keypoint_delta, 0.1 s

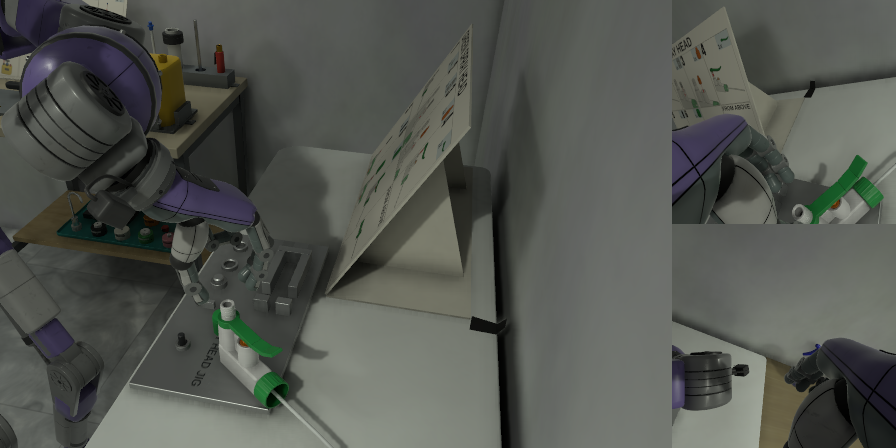R -291 91 354, 0 100 0, 86 0 -51, 96, tips 15 -12 123, 21 106 124, 4 106 125, -13 107 122. L -103 378 449, 0 100 0, -84 0 -55, 36, tips 15 -21 124, 23 -72 125, 6 -72 125, -10 -40 66. Camera 508, 1 56 83, 100 -3 0

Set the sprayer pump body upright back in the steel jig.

R500500500 L498522503496500497504500502t500500500i500500500m500500500r500500500
